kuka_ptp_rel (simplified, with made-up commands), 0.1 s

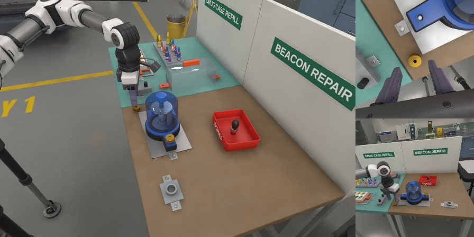R joints -47 102 86 118 78 89 -46, 657 -97 839, 0 0 -100, -43 -90 -1, 46. Torso joints 507. Camera 481 -725 1322, 36 64 -68, 88 -48 1

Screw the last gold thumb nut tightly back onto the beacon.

PTP_REL {A1 0.05, A2 -0.57, A3 1.04, A4 0.28, A5 1.03, A6 -0.69, A7 -0.19}
